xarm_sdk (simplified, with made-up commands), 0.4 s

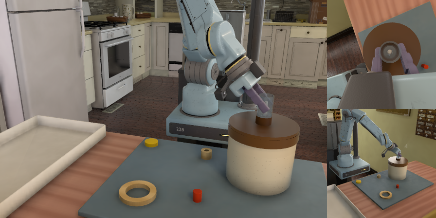R 516 256 1013, 12 69 -71, 99 -17 0, 33. Camera 1270 251 1249, -89 -30 -34, -32 95 0
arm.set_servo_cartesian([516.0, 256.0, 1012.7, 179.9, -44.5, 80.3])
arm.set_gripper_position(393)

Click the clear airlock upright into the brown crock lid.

arm.set_servo_cartesian([515.8, 256.4, 1011.9, 180.2, -44.4, 80.1])
arm.set_gripper_position(559)
